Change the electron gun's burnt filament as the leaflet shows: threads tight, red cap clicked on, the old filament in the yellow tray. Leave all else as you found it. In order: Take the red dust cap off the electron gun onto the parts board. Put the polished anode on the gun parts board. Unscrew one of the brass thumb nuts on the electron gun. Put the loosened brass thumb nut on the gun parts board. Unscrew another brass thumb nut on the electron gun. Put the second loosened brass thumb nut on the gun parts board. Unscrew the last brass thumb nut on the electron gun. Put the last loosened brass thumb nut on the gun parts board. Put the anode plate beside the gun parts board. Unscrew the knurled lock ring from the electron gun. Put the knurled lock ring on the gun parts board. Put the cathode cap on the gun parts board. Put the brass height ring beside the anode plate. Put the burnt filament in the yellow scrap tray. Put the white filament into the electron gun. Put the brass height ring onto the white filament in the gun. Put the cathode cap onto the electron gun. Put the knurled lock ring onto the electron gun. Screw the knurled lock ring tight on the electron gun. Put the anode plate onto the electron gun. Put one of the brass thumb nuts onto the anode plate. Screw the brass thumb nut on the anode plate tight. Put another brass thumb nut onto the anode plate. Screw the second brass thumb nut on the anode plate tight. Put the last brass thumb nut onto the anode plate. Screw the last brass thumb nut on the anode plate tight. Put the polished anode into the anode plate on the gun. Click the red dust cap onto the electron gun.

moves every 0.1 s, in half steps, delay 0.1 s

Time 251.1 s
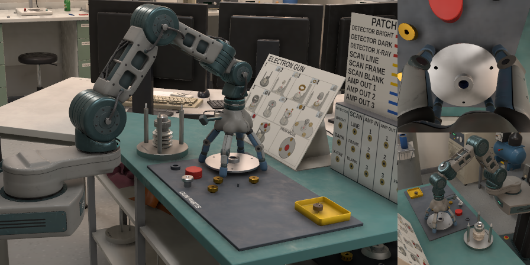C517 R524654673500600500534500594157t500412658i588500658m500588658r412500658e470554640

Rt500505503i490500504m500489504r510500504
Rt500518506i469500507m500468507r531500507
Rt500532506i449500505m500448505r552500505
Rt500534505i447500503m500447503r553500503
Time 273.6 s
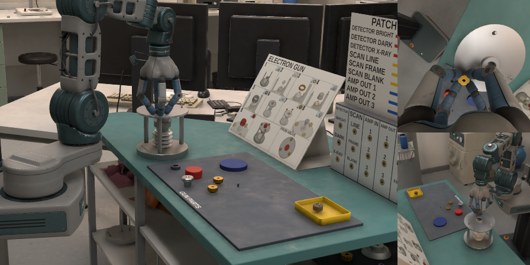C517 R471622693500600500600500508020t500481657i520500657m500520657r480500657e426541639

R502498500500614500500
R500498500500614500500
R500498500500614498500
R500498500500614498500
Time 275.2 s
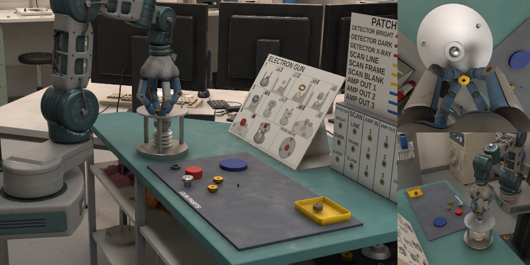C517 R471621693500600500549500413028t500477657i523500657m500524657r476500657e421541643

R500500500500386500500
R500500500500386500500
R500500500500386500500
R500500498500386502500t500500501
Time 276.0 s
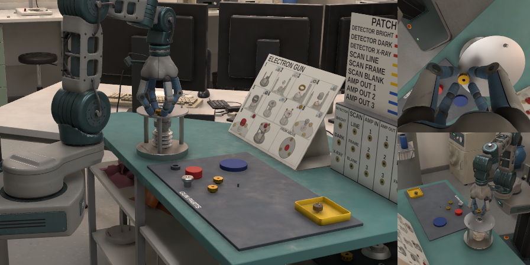C517 R471621693500600500582500557037t500472658i527500657m500528657r472500657e427541637

R502500498500386500500
R500500500500386500500
R500498500500386500500
R500500500500386500500
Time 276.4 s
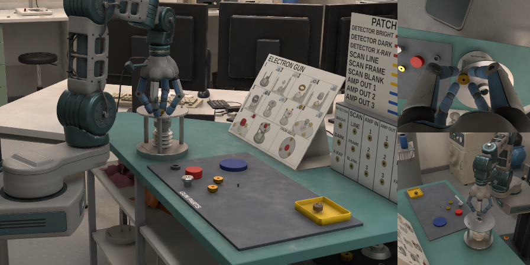C517 R471621693500600500513500599037t500472658i527500657m500528657r472500657e431541634

R500500500500386500500
R500500500500386500500
R500500498500386500500
R500500498500386500500
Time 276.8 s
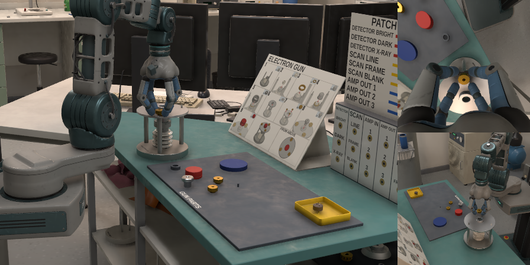C517 R471621693500600500435500576037t500472658i527500657m500528657r472500657e435541632

R500498500500386500500
R500500500500388500500
R500500500500388500500
R500500500500386500500
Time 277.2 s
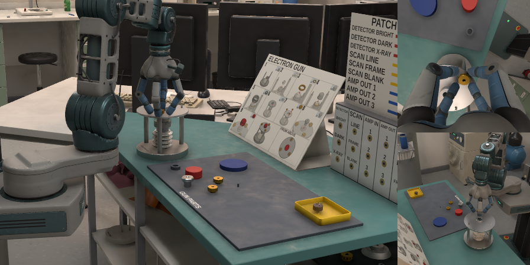C517 R471621693500600500400500503037t500472658i527500657m500528657r472500657e439541630

R500500500500394500500
R500500500500432500500
hold
R498500500500496500500
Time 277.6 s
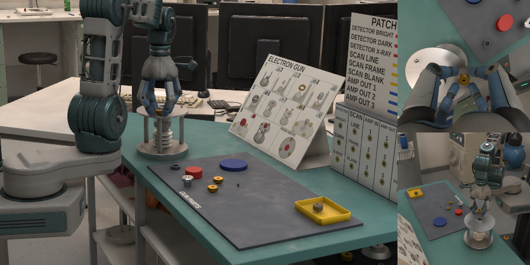C517 R471621693500600500417500445037t500472658i527500657m500528657r472500657e441541629

hold
hold
Rt500512500i489500501m500488500r511500501
R500498500500502500500
R500498500500506500500t500506499i490500500r510500500
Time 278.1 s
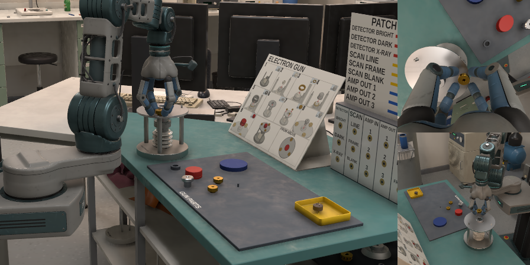C517 R471621693500600500417500445033t500474658i526500657m500527658r474500657e441541629

R500500500500512500500t500503499i498500499m500498499r502500499
R500502500500524500500t500507496i491500495m500492495r508500495
R500500500500540500500t500512495i485500492m500485492r515500492
R500500500500568500500t500514493i480500489m500480489r519500490
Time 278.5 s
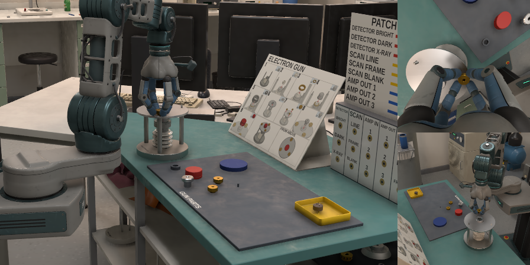C517 R471621693500600500412500453022t500480658i521500658m500521658r479500658e441541629

R500498500500596500500i481500490m500481490e483498507
R500498500500612500500
R500498500500614500500
R500498500500614500500
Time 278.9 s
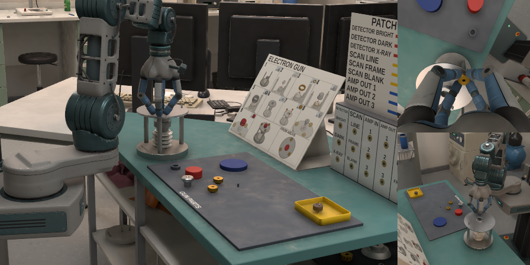C517 R471622693500600500401500514020t500481657i520500657m500520657r481500657e438541630

R500498500500614500500
R500498500500614500500
R500498500500614500500
R500498502498614500500
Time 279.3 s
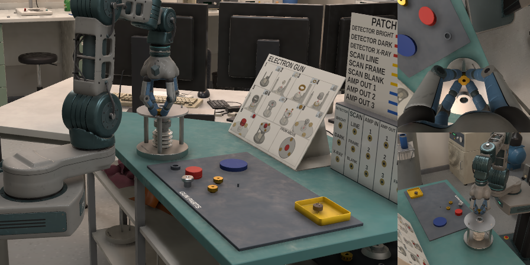C517 R471622693500600500444500583020t500481657i520500657m500520657r481500657e435541632

R500498502498614500500
R500498502500614500500
R500498500500614498500
R500498500500614500500
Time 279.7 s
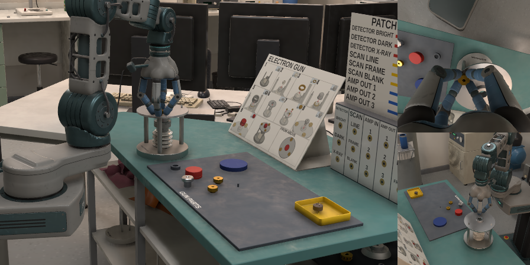C517 R471622693500600500524500597020t500481657i520500657m500520657r481500657e432541634

R502498500500614500500
R502498500500614500500e477500518
R502498500500614500500
R502498500500614498500
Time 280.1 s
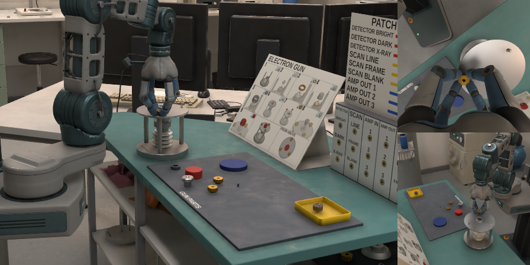C517 R471622693500600500588500548020t500481657i520500657m500520657r481500657e428541637

R502498500500614498500
R502498500500616500500
R502498500500616500500
R502498500500614500500
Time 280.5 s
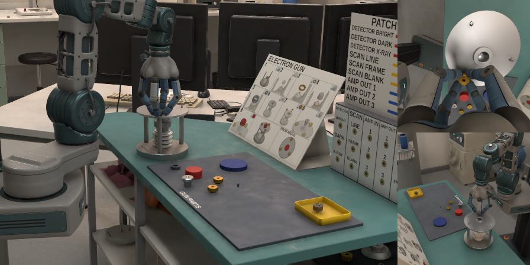C517 R471622693500600500594500467020t500481657i519500657m500520657r481500657e424541640

R500498500500614498500
R500498500500614498500
R500498500500606500500
R500498500500568500500
